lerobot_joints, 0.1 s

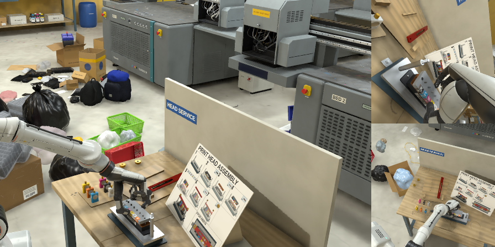R joints -7 -8 128 -52 29 9, 577 -24 82, 12 -47 -87, 96 27 -1, 31, tips 23 31 159, 23 102 160, 9 64 89, -15 61 79, -31 59 72. Torso joints 364. Base. Camera 229 -1426 1055, 33 86 -39, 94 -35 3
{"j1.pos": -6.8, "j2.pos": -8.3, "j3.pos": 127.6, "j4.pos": -52.1, "j5.pos": 28.6, "j6.pos": 9.4, "grip.pos": 23, "thumb_x.pos": 22.5, "thumb_y.pos": 30.7, "thumb_z.pos": 158.6, "index_x.pos": 22.7, "index_y.pos": 101.7, "index_z.pos": 159.8, "middle_x.pos": 9.1, "middle_y.pos": 64.3, "middle_z.pos": 89.2, "ring_x.pos": -14.6, "ring_y.pos": 61.0, "ring_z.pos": 79.4, "little_x.pos": -31.3, "little_y.pos": 59.5, "little_z.pos": 72.3, "t1.pos": 363.9, "forward.pos": 0.0, "left.pos": 0.0, "turn_left.pos": 0.0}

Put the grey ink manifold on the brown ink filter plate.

{"j1.pos": -6.7, "j2.pos": -7.9, "j3.pos": 128.1, "j4.pos": -53.0, "j5.pos": 27.8, "j6.pos": 10.8, "grip.pos": 11, "thumb_x.pos": 24.3, "thumb_y.pos": 42.7, "thumb_z.pos": 155.6, "index_x.pos": 24.4, "index_y.pos": 90.0, "index_z.pos": 156.8, "middle_x.pos": 9.2, "middle_y.pos": 64.0, "middle_z.pos": 89.0, "ring_x.pos": -15.0, "ring_y.pos": 61.5, "ring_z.pos": 79.0, "little_x.pos": -30.5, "little_y.pos": 59.0, "little_z.pos": 72.8, "t1.pos": 364.0, "forward.pos": 0.1, "left.pos": 0.0, "turn_left.pos": 0.0}
